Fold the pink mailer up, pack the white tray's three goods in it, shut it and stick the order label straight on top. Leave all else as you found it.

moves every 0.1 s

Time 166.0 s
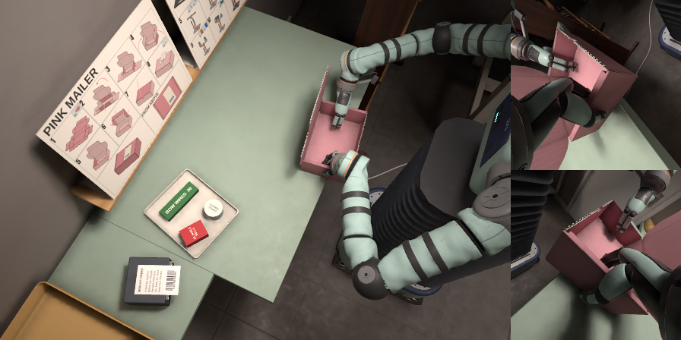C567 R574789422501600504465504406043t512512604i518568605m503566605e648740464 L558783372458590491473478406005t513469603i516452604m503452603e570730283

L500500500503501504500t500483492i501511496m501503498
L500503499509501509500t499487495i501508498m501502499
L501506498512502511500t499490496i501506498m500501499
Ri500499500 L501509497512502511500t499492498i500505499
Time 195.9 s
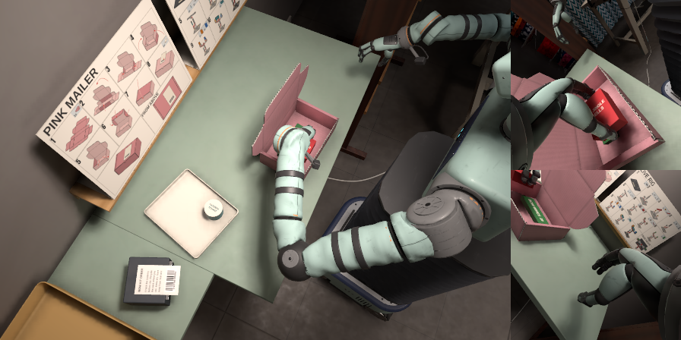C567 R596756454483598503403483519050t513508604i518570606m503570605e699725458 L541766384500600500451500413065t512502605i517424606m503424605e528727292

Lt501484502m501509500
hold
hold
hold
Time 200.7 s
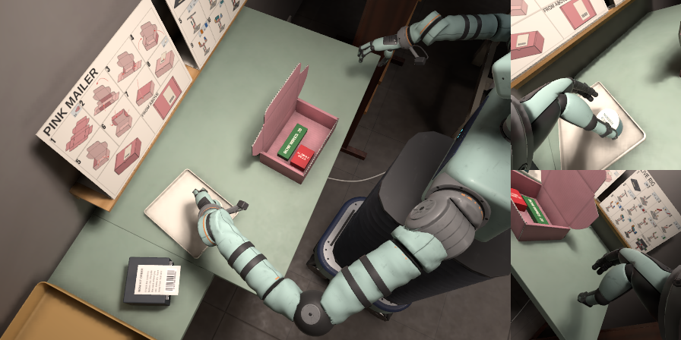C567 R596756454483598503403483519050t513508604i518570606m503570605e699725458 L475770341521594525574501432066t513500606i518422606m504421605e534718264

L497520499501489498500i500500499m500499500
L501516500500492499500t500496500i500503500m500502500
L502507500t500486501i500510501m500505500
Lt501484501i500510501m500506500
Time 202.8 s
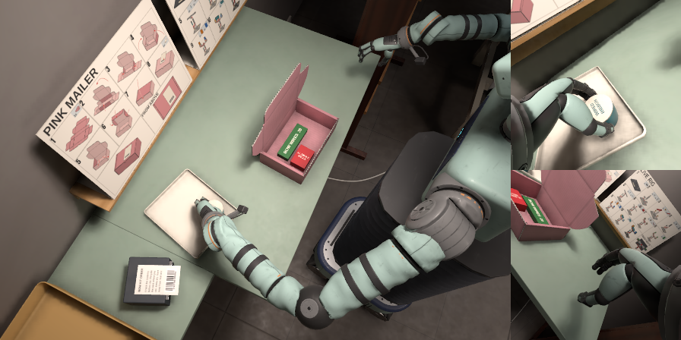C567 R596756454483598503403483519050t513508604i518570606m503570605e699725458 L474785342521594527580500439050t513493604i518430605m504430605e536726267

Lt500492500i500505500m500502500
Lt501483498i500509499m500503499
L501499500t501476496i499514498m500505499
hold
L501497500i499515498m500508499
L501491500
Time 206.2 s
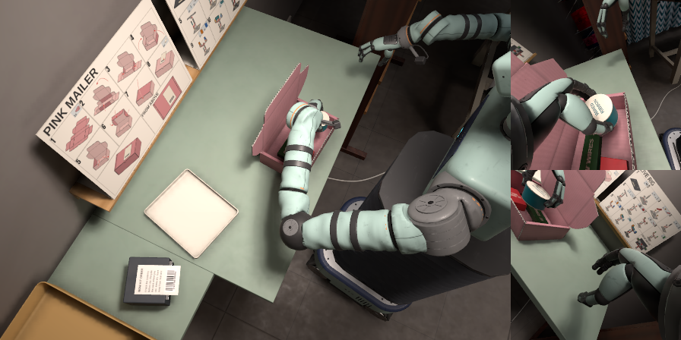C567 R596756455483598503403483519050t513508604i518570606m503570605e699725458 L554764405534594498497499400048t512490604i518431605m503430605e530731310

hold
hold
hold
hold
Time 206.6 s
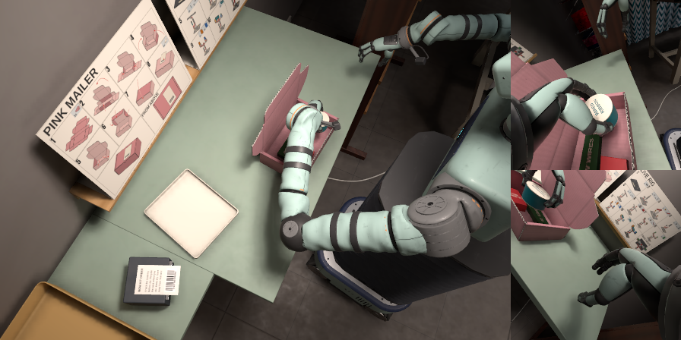C567 R596756454483598503403483519050t513508604i518570606m503570605e699725458 L554764405534594499497500400048t512490604i518431605m503430605e530731310

L499499499
hold
hold
hold
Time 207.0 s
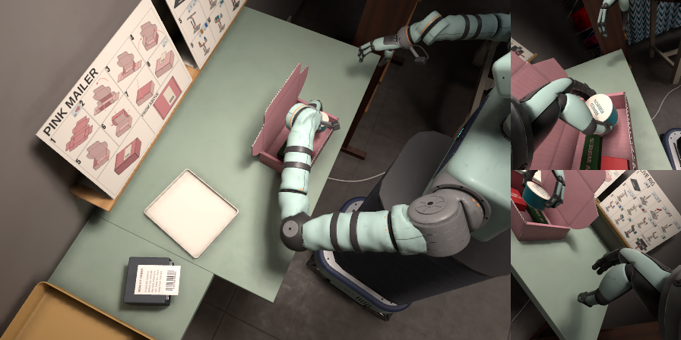C567 R596756454483598503403483519050t513508604i518570606m503570605e699725458 L553764405534594499497500400048t512490604i518431605m503430605e530731310

L501517499
L501536498
L501541498
L500537498
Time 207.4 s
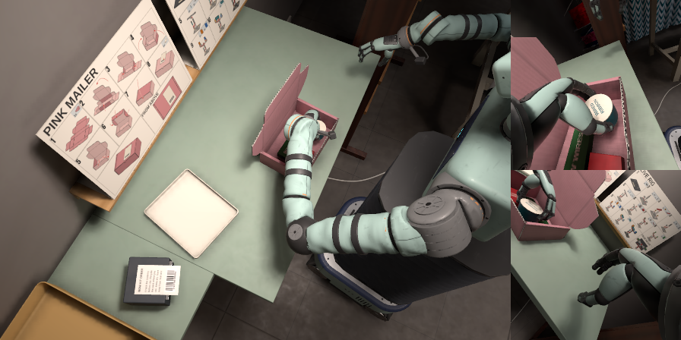C567 R596756454483598503403483519050t513508604i518570606m503570605e699725458 L554779405534594499497500400048t512490604i518431605m503430605e534737309

L501526498
L501514499
L501505499
hold
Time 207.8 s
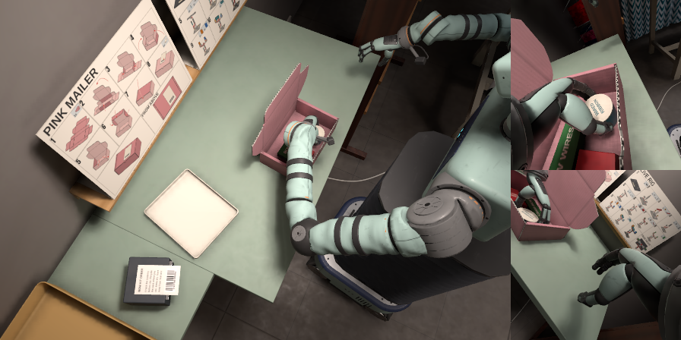C567 R596756454483598503403483519050t513508604i518570606m503570605e699725458 L554785405534594499497500400048t512490604i518431605m503430605e537741309

hold
Lt501484498i500511499m500506499
Lt500495500i500504500m500502500
L500498499t500501500i500499500m500499500
Lt500501500
Lt500501500i500498500m500498500
Lt500502500i500498500m500497500
Lt500505500i500495500m500495500
Li500496500m500497500
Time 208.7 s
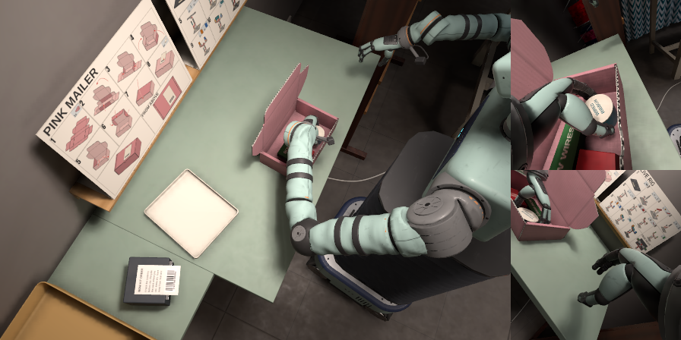C567 R596756454483598503403483519050t513508604i518570606m503570605e699725458 L554785405534594499497500400058t512495605i518426606m503425605e537741309

Lt500503500i500498500
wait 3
L500496499t501499500
L500483499
L500470498t501500500i500499500
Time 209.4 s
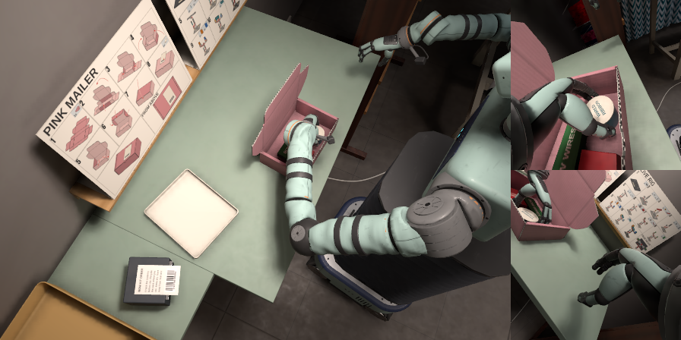C567 R596756454483598503403483519050t513508604i518570606m503570605e699725458 L554782405534594499497500400060t513497605i518425606m503425605e536740309

L497465492500498501500t500499500i500501500
L492466485501496503500m500501500
L486475475501493505500t500496500i500502500e492490473
L480483466501490506500t500499500m500502500e497493463
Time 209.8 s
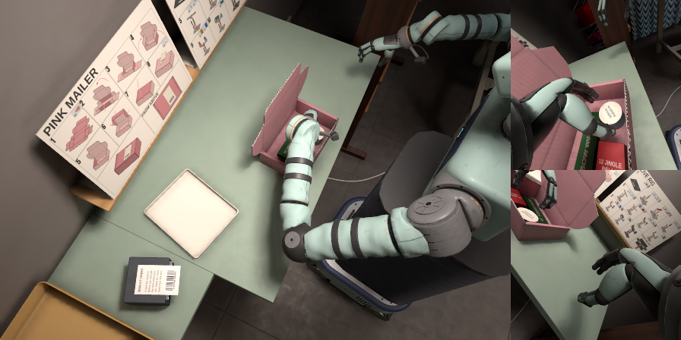C567 R596756455483598503403483519050t513508604i518570606m503570605e699725458 L550769399529596502504501400058t513496605i518426605m503425605e531733301

L478487462502489507500t500495500i500503500
L478488462502489508500t500499500i500501500m500502500
L478489462501489508500t500496500i500502500
L478489462501489507500t500501500i500499500m501500500
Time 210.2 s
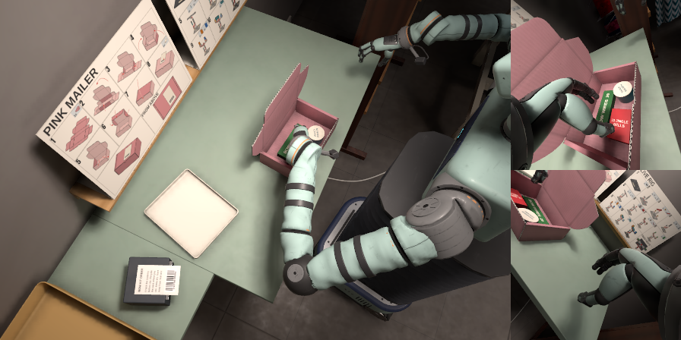C567 R596756454483598503403483519050t513508604i518570606m503570605e699725458 L539763383517598509521506402053t513493605i518428605m503427605e531729283

L478489463501489507500i500501500m500501500
L479488463501489508500t499500500i500499500
L479488463501489508500t500495500i500503500m500502500
L478489463502489508500t500499500i500502500
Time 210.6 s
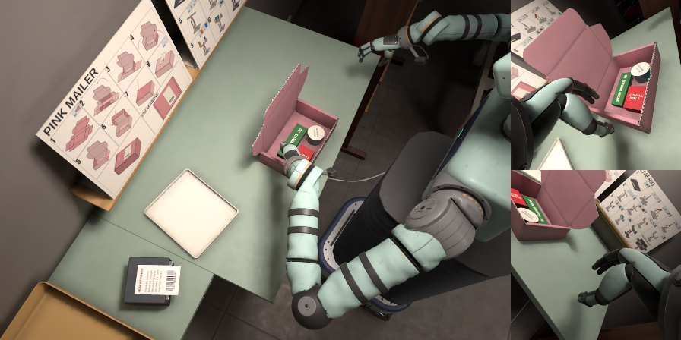C567 R596756454483598503403483519050t513508604i518570606m503570605e699725458 L529759366503599513536511408052t513492605i518428606m503428605e535721265

L478489463502489508500t500496500i500503500m500502500e516482465
L480489465501490507500t500502500i500500499m500501500e516482470
L488493479500494505500i500499500e510488483
Lt500502500i500499500
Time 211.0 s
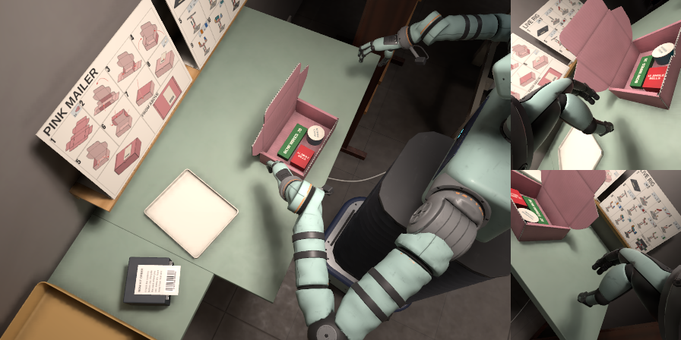C567 R596755454483598503403483519050t513508604i518570606m503570605e699725458 L520755353492598516547518414049t513491605i518430605m504429605e541713253

hold
L501499500
B499500500
B492500500
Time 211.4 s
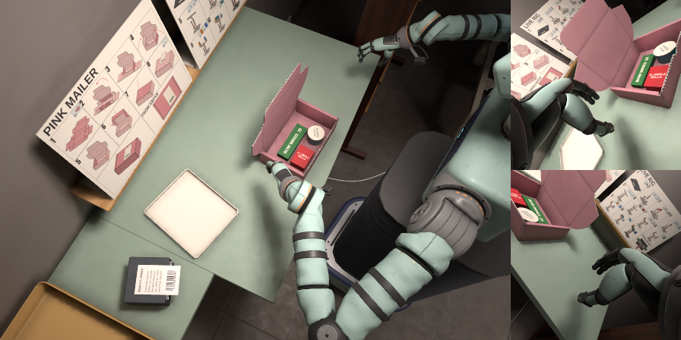C567 R596756454483598503403483519050t513508604i518570606m503570605e699725458 L520755353491598515547517414050t513492605i518429605m504429605e541713252

B481499500
B476498500
B483498500
hold
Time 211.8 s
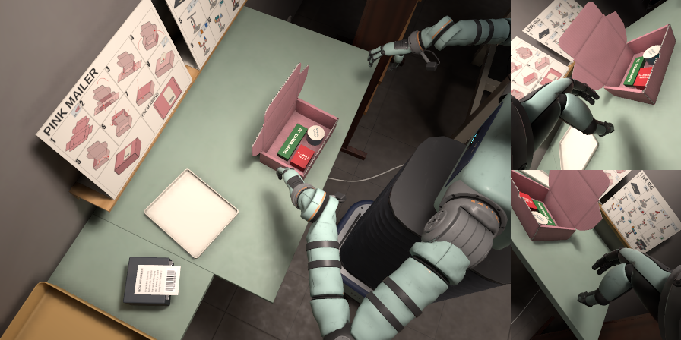C567 R604755449482598504404482519050t513508604i518570606m503570605e706725454 L529754348491598516547518414050t513492605i518429605m504429605e548713248

hold
hold
hold
hold
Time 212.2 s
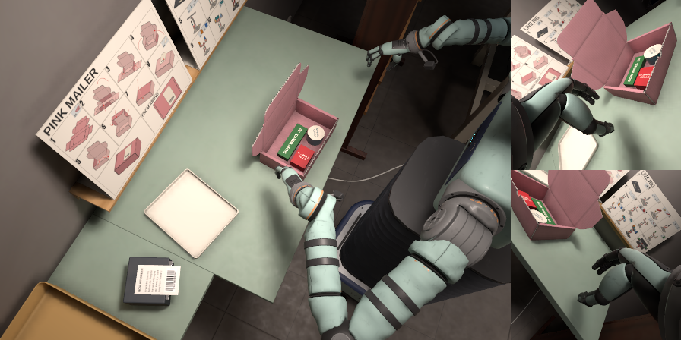C567 R602756451483599503403483519050t513508604i518570606m503570605e706725454 L526755350492599515547517414050t513492605i518429605m504429605e548713248

hold
hold
hold
hold
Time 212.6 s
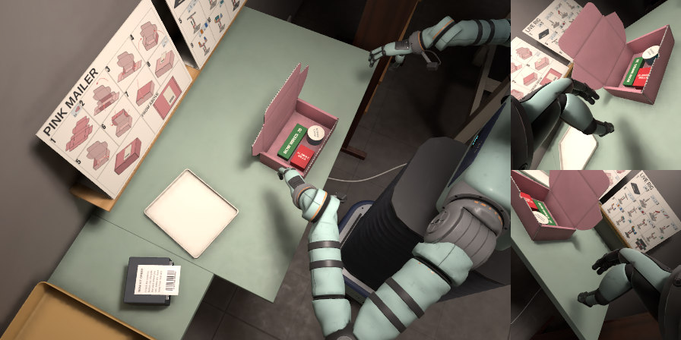C567 R604755450483598503403482519050t513508604i518570606m503570605e706725454 L528755348491598515547518414050t513492605i518429605m504429605e548713248

hold
R501476500498501502500t500501500i500499500m500499500 L511503514505496495500t500498500i500502500m500501500
R503453499495502505500t500502500m500498500 L523506528510493490500t500493500i500505500m500503500
R502448499494502506500t500504500 L526508534512492489500t500498500i500501500m500501500
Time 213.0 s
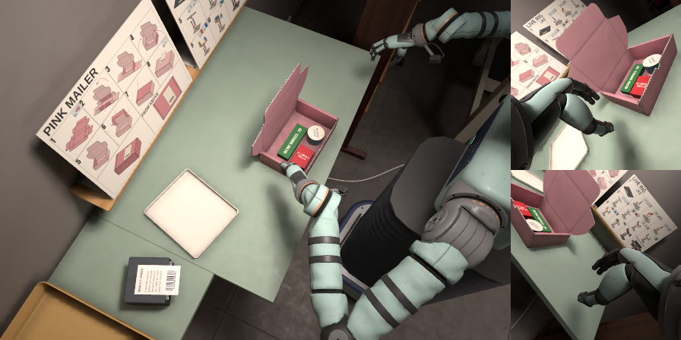C567 R603746450480598500404480521049t513509604i518570606m503570605e707718456 L532757355498598522553520418047t513490605i518431605m504430606e549722252

R500450499494502506500t500509499i500496499m500497499 L526508534512491489500t500491499i500506500m500504499
R496455498494501506500t500501500i500500499m500499500e497480507 L525509534512491489500t500501500i500501500m500502500
R491461496495501506500t500506500i500496500m500497500 L525509534513491489500t500499500i500502500m500503500
R484468492495502506500t500498500i500499500m500499500 L526509534513491489500t500502500
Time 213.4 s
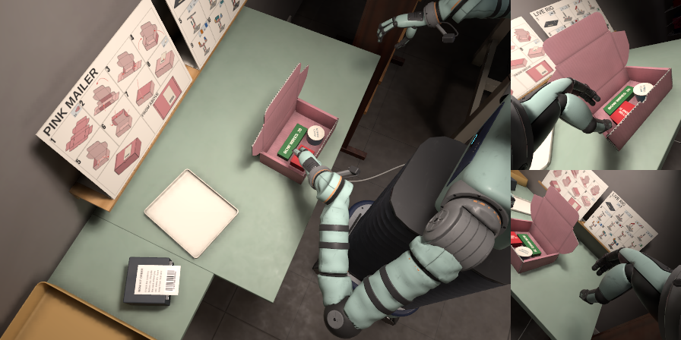C567 R601726449471595493407474526041t513514604i518568605m503567605e706708460 L543761372510591540568523430040t513486605i518434605m504433605e555742265

R478474488494502505500t499500500i500497500m500498500 L525509533512491489500t500499500i500502500m500502500
R472481485494502505500t500498500 L523511529512492489500t500496500i500503500
R466488483495502506500t500501500i500498500m500498500 L520513524511493490500t500499500i500502500m500502500
R461494481495501506500t500504500i500498500m500499500e452524506 L512517514509494492500t500496500i500503500
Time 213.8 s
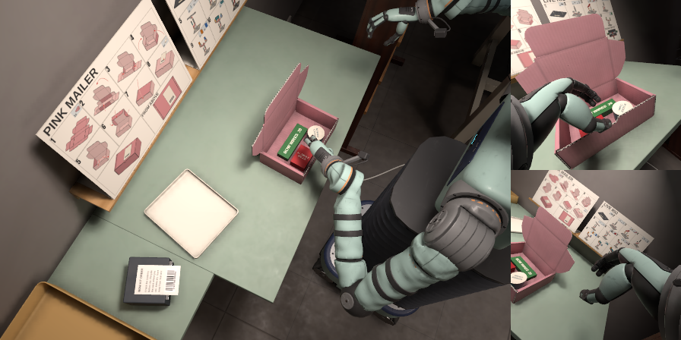C567 R588718443464592486410469531039t513514604i518565605m503565605e691709465 L554766386519580557579521443036t513484605i518436605m504435605e569758276

R458497479495501506500t500501500m500498500e448528501 L505519504507495494500t500501500i500501500
R456499477495502506500t500504500i500497500 L502512499505497497500i500499500
R456499477495502506500t500509498i500493499m500496499 L500503498i500499500
R457500478495502506500t500501500i500499500m500499500
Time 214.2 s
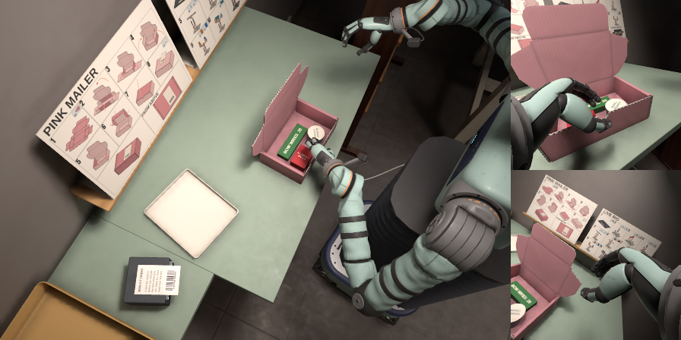C567 R569717434456588480414465536031t513519604i518561605m503563605e668719465 L555772387520575563583521449036t513485605i518437605m504436605e576760275

R457500479495502506500t500505500i500497500m500497500
R457500479495502506500t500497501i500501501m500499501
R458500478495502506500t500501500i500498500
R458500478495502506500t500498500i500500501m500499500
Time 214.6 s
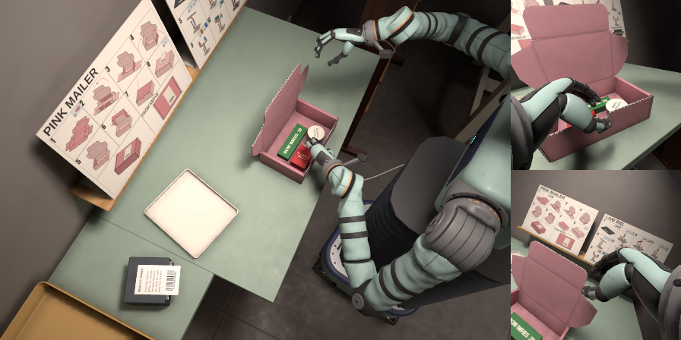C567 R549718425449582474417461541028t513520604i518560605m503561606e649726458 L555771387520575563583521449036t513485605i518437605m504436605e576760275

R457500478495502506500t500500501i500499500m500498500
R457500479495502507500t500503500i500498500
R461500481495502506500t500500501i500499500
R477500487497502504500
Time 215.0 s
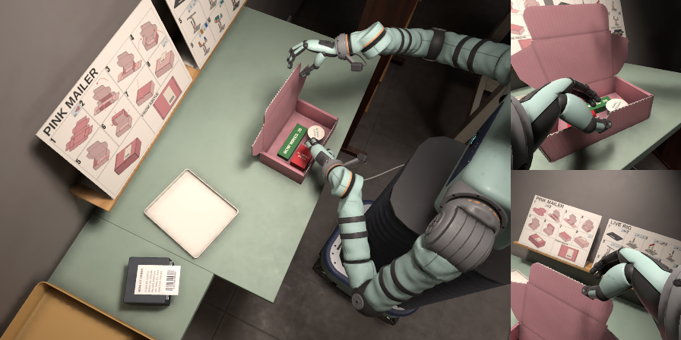C567 R530718416442575469422458546025t513521604i518558605m503559605e633730447 L555771387520575563583521449036t513485605i518437605m504436605e576760275

R493500495t500499500
hold
hold
hold
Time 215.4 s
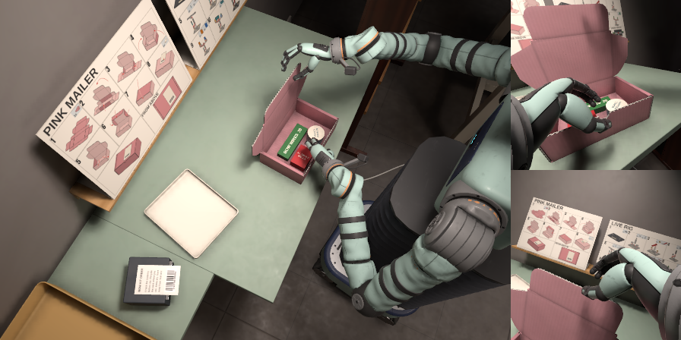C567 R528718415440574469423457547026t513520605i518559606m503559605e632731445 L555771387520575563583521449036t513485605i518437605m504436605e576760275

hold
L501499500
L502498501
hold
hold
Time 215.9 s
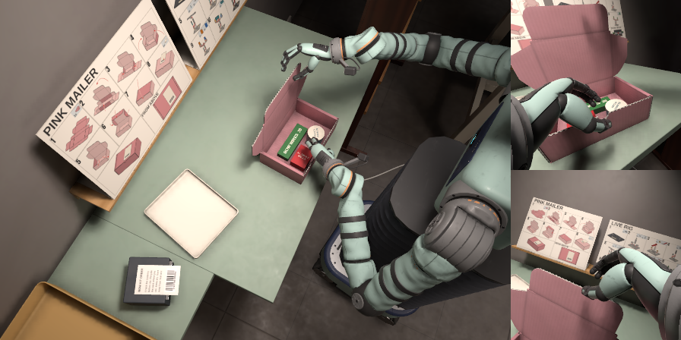C567 R528718415440574470423457547026t513520605i518559606m503559605e632731445 L555771387520575563583521449036t513485605i518437605m504436605e576761276

hold
R500509500t500502500i500497500m500499500 L502512498
R499520499499500499500t500508498i500494498m500497499 L503522496
R500520499t500505500i500496500m500495500 L505517495
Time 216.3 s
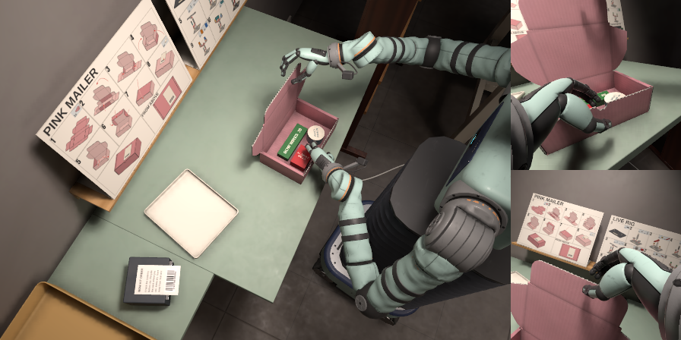C567 R527724415441574469423458548019t513524604i518554605m503557605e633733444 L556778386520575563583521449036t513485605i518437605m504436605e578761274

R501515500t501508498i500494498m500497499 L506507495
R501509500t500498501i500500501m500499500 L505502497
Rt500503499i500497499m500498499
Rt501511497i499493498m500495499
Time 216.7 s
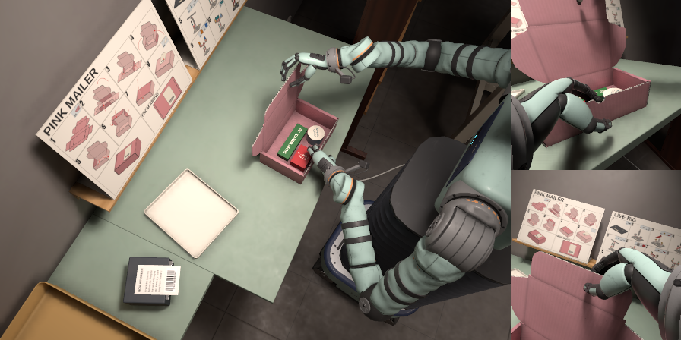C567 R527727415441574469423458548013t513527604i518552605m503554605e634735443 L557779385520575563583521449036t513485605i518437605m504436605e581761273

Rt500502501i500498501m500496501
Rt499500501i500499501m500497501
Rt499493502i500505501m500497501
Rm500495500
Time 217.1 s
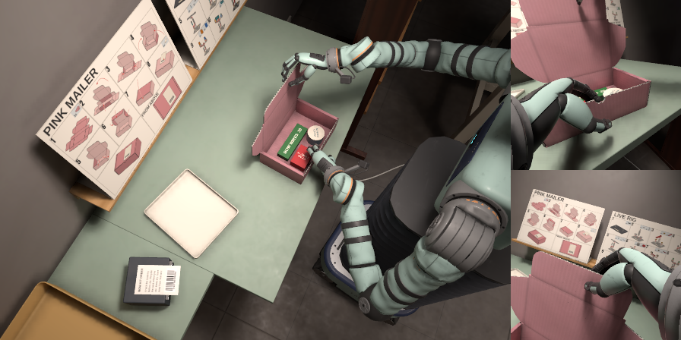C567 R527727415441574469423458548010t513528604i517551605m503549605e634735444 L557779385520575563583521449036t513485605i518437605m504436605e581761273

Rm500495500
Rm500494500
Rt500503500i500499500m500498500
Rt501514496i500492498m500497498
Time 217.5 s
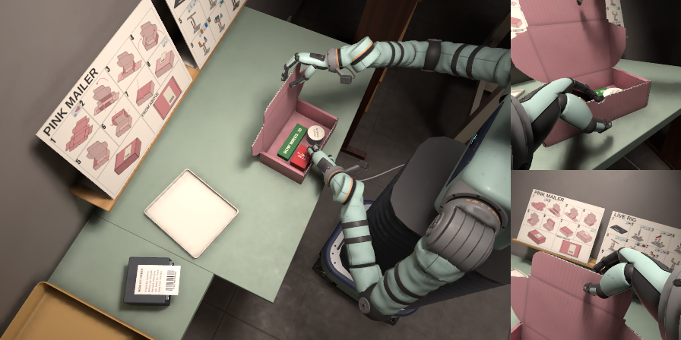C567 R527727415441574469423458548009t513527605i517553605m503544606e634735444 L557779385520575563583521449036t513485605i518437605m504436605e581761273

Rt500503500i500499500m500497500
Rt500503500i500497500
Rt500496501i500499501m500501500
Rm500501499
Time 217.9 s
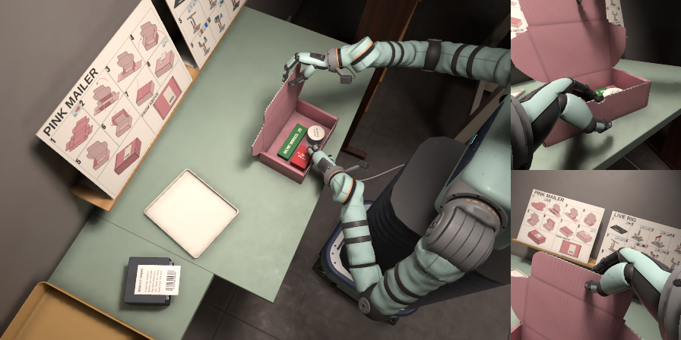C567 R527727415441574469423458548004t513530604i517549605m503544606e634735444 L557779385520575563583521449036t513485605i518437605m504436605e581761273

Ri500496500
Ri500496500
Ri500495500
Rt500501500i500496500
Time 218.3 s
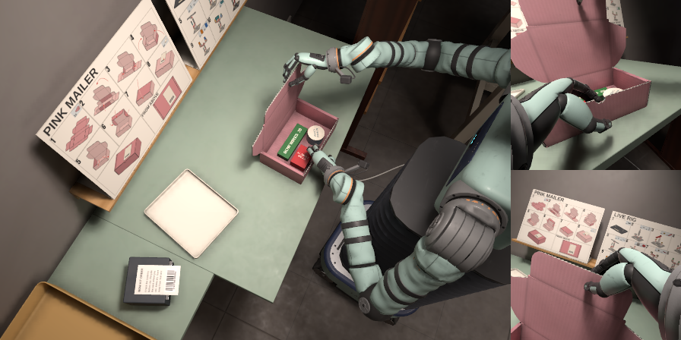C567 R527727415441574469423458548004t513528604i517545606m503544605e634735444 L557779385520575563583521449036t513485605i518437605m504436605e581761273

Rt501513496i500493497m500496498
Rt502523490i499487493m501493496
Rt503529486i499484490m501491495
Rt503526487
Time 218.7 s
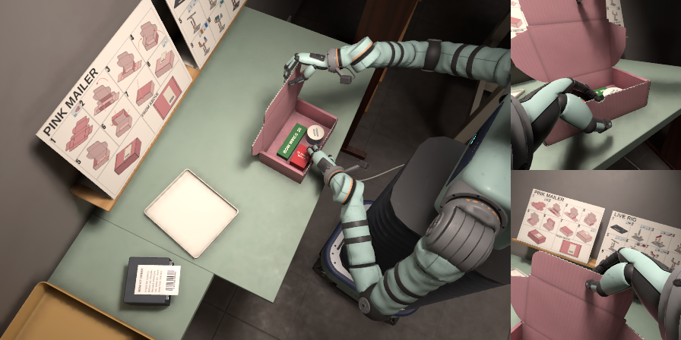C567 R527728415441574469423459548000t513533603i516544604m505542604e634735443 L557779385520575563583521449036t513485605i518437605m504436605e581761273

Ri500483491
Rt503524488
Rm499492496
hold
hold
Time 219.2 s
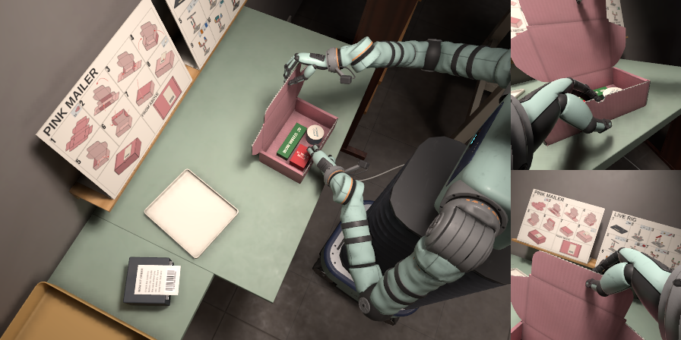C567 R527727415441574469423459548000t513533603i516544605m502541604e634735444 L557779385520575563583521449036t513485605i518437605m504436605e581761273

hold
R502497500
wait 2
Rt502523489
hold
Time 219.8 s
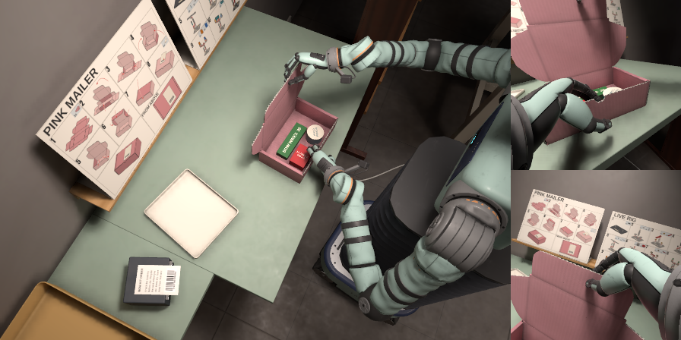C567 R527727415441574469423458548000t513533603i516544605m502541604e634735444 L557779385520575563583521449036t513485605i518437605m504436605e581761273

R502499499502500503500
R503499498505500507500
R504499498506500510500
R504499498507500512500
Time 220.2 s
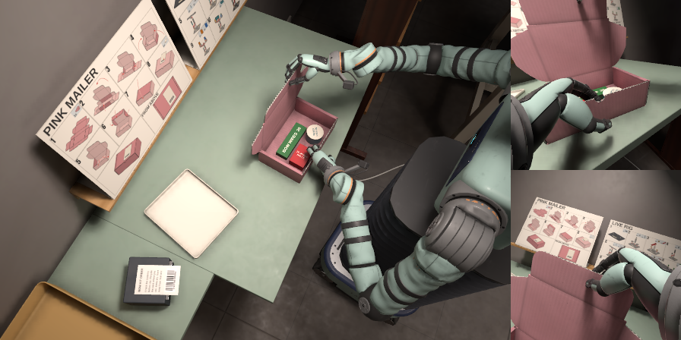C567 R528727415433569474428447544000t513533603i516544605m502541604e637738442 L557779385520575563583521449036t513485605i518436605m504436605e581761273

R504499498507500512500
R504500498507500511500
R504500497507500512500
R506500496507500513500t500524488
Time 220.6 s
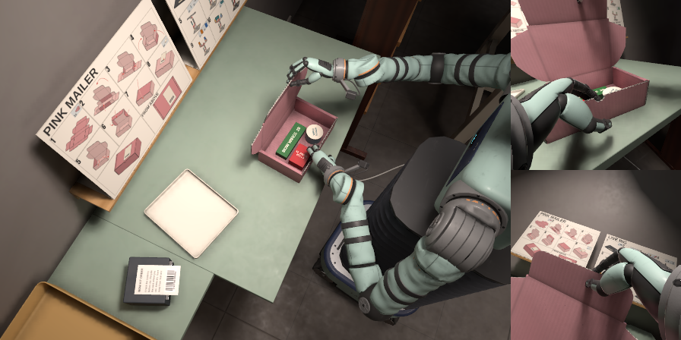C567 R529727414422559481438431538000t514533603i516545605m502540604e641745439 L557779385520575563583521449037t513485605i518436605m504436605e580761273

R507501496507500513500
R507501496508500514500
R510504494508500513500e515519481
R515509491507501512500e519522477 Li500502500
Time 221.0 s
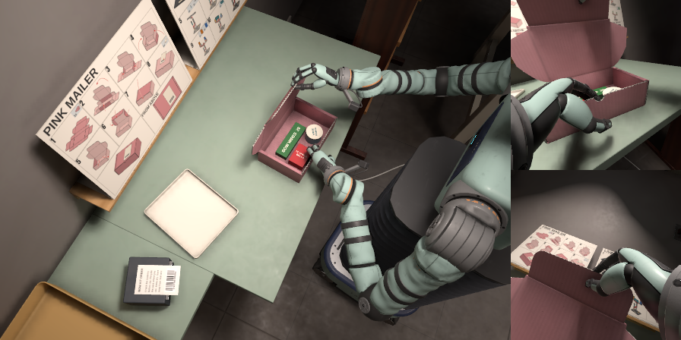C567 R533729412412546487452417529000t514533603i516545605m502541604e647752432 L557779385520575563583521449037t513485605i518435606m504436605e580761273

R517513490505500509500e520522474
R513518492t499522489i500481490m502492495e518518476
R508522495t499520490i500479489m503490493e514513479 Li500504499
R503524498t502520489i500480490m502491495e510511482
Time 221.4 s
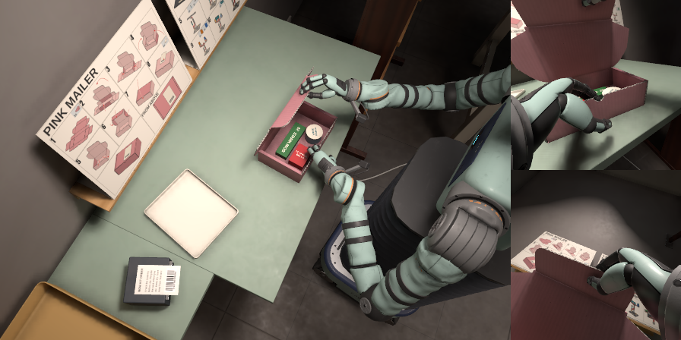C567 R539734408409540488458413525000t515538601i517547605m504546606e655760424 L558779385520575563583521449038t513485605i518435605m503435606e580761273

R501527499t500509496i500489496m500493497e510511482 Li500505499
R503529499t501500500i499500500m500496499e512511480 Lm500502499
R503527499t501501499i499502500m499495498e510508481
R499524501t502501499i499502500m499491497e504505485 Li500505500
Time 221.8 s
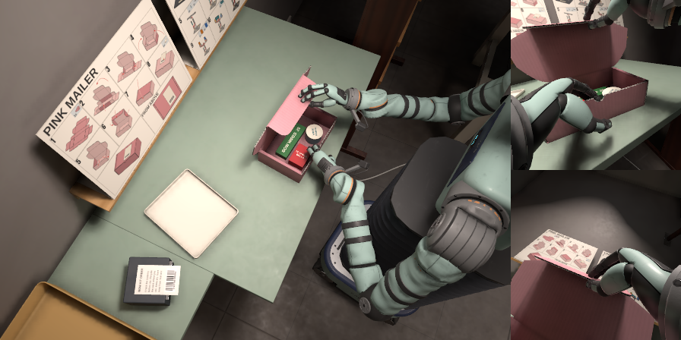C567 R541743408409539488459412525012t512532603i516551606m504562610e660764415 L557779385520575563583521449037t513485605i518435605m503436605e580761273

R495520503t502501499i500500499m499487496e500503490 Lm500501500
R494516503t502502499i500500499m499484495e498501495
R495512502t502494500i500507499m499487494e498500499
R497504501t500491501i501507500m499496494e498499501
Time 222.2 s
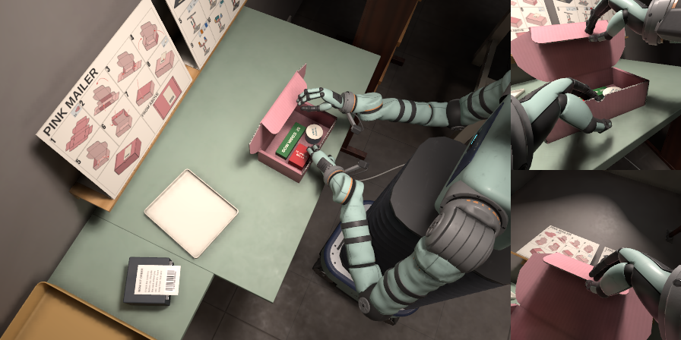C567 R539749408409541488458413525012t514530603i516554605m503554606e660765411 L557779385520575563583521449036t513485605i518437606m503437605e580761273

R507498497i501505500m500500496e505500502 L499488499
R520494489t499495501e517502501 L494470499500499499500
R527492486499501499500m500500499e522502503 L485465492499498497500i499500500m500499500
R526493488497501498500 L474473480499497495500i500497500
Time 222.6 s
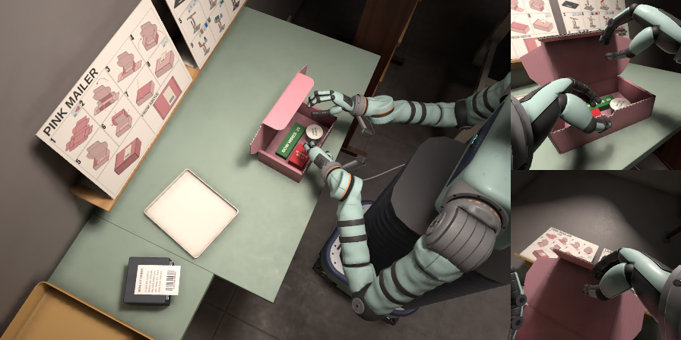C567 R547747404410542489457414527020t513523604i517557605m503555603e666766412 L552768383521575563585518450035t513485605i517440605m503437605e575759273

R521494497494500495500m500502501 L467481472500496494500
R516495508490500491500t500499500m500502502 L465483470500495493500e477475473
R513496515487501488500 L465483470500494493500i500499500
R512497518487501487500 L466483470499494493500
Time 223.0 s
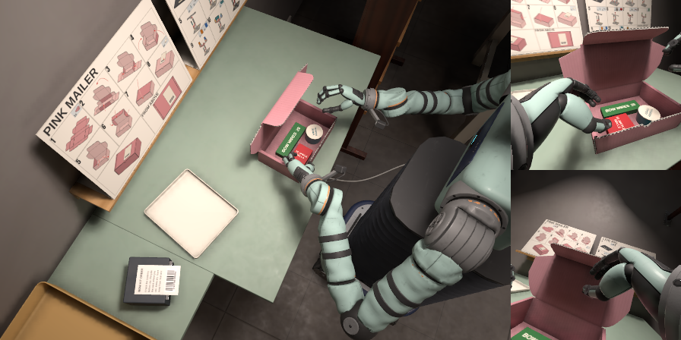C567 R554746408417552482445427540022t513522604i517557605m503557604e671763422 L536761369524572565590508457036t513485605i518437605m503436605e565749262

R512497518487501486500 L467483473499495493500
R512497519487501486500 L468484479500495494500
R511497519487501487500 L469485486502494496500t500497500i500501500
R510497519487501487500 L469485493506493499500t500492499i500504500m500502500
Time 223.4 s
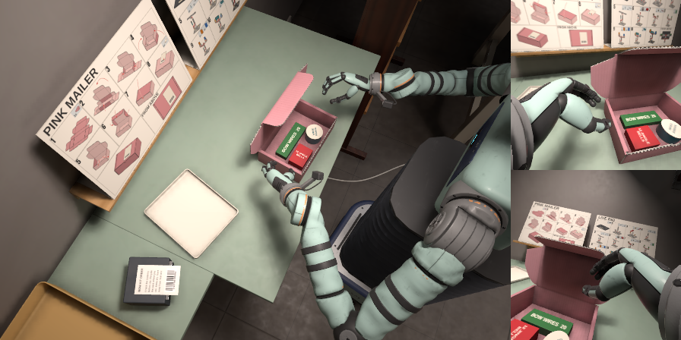C567 R559745416428563471433449554023t513522604i517557605m503557605e673756435 L521754362525569568594501465035t513484605i518437605m503436605e559738255

R511497520487501487500e502480528 L468486500509493501500t500499500i500501500m500501500
R511497521487501487500 L468486506509492501500t500492498i500505499m500504499
R510497522487501487500 L469486510509492501500t500499500i500502500m500502500
R508498523487501487500 L471487511510492502500t500498500m500501500
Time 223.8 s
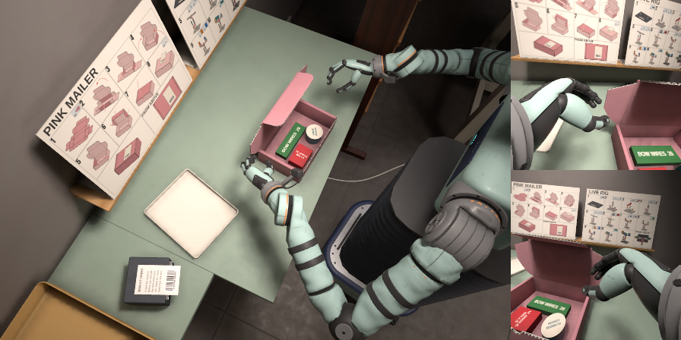C567 R563745425441569459427475563023t513522604i517557605m503557605e674747446 L506748365516558580597506476026t513479604i518441605m503439605e557740259

R504498522487501486500 L478489508508494502500t501489498i500507499m500503500
R500498522487501486500 L491494504t500501500i500501500m500500501
R497499521489502492500 L499498501t501493499i500506499m500503500
R494499519493505500500 Lt499506501i500496501m500501500
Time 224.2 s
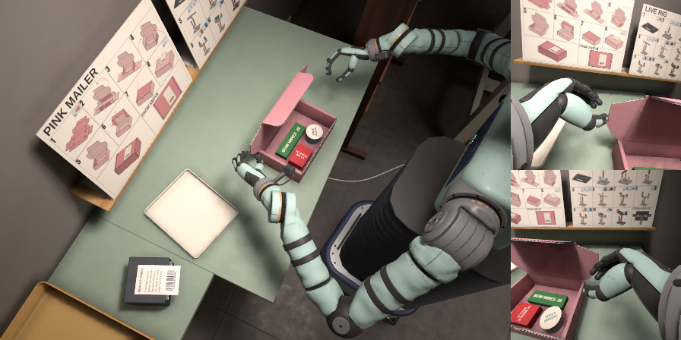C567 R563745434450569448426497568023t513522604i517557605m503557605e673737455 L502746367512555583598509480018t513474603i518446604m503441605e556742263

R490499518495506506500t500499500i500501500m501501500 Li500497501
R485501519496507509500
R480502520497508510500t500498500i500501500m500502500 L501499500500499500500
R477502522497508510500
